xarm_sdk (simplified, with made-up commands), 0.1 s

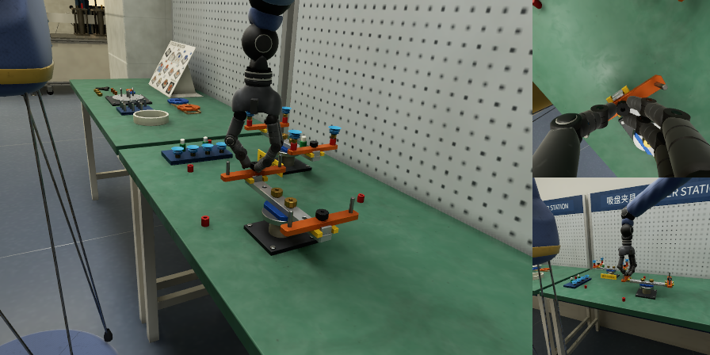R 559 -281 131, 0 0 -100, 81 -58 0, 12, tips 0 -18 176, 15 18 178, -15 14 178. Base. Camera 152 -1046 446, 46 80 -38, 88 -48 6
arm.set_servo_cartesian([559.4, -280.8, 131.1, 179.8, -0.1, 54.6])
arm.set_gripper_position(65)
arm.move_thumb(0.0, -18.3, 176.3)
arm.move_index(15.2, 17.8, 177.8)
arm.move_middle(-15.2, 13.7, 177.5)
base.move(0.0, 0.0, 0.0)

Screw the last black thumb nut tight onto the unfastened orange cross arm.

arm.set_servo_cartesian([560.3, -279.9, 131.8, 179.9, -0.1, 37.6])
arm.set_gripper_position(0)
arm.move_thumb(0.0, -6.4, 171.8)
arm.move_index(15.2, 8.9, 174.8)
arm.move_middle(-15.2, 6.3, 174.6)
